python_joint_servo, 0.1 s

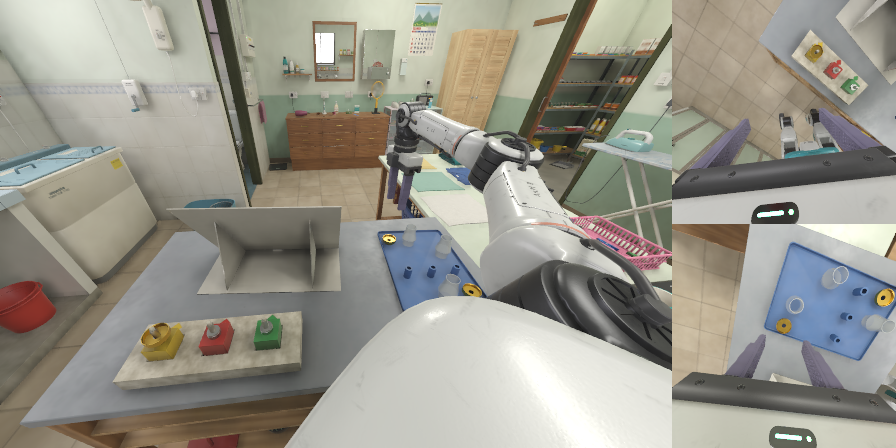R joints 109 78 -101 48 -92 98 97, 377 -708 182, 0 0 -100, -79 61 0, 68. L joints 141 23 -112 83 -45 97 -126, 426 112 392, 0 0 -100, 0 -100 0, 128. Torso joints 371. Base. Head -52 34. Camera 125 -69 539, 51 -65 -57, -78 -62 0
right.servo_j([1.899, 1.360, -1.760, 0.834, -1.606, 1.714, 1.693])
right.gripper.move(0.068)
left.servo_j([2.456, 0.397, -1.951, 1.453, -0.782, 1.697, -2.194])
left.gripper.move(0.128)
torso.move(0.371)
base.move(0.000, 0.000, 0.000)
head.move(-0.901, 0.601)

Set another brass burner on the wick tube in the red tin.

right.servo_j([1.758, 1.382, -1.780, 0.865, -1.524, 1.575, 1.707])
left.servo_j([2.456, 0.396, -1.951, 1.452, -0.782, 1.697, -2.195])
head.move(-0.899, 0.601)
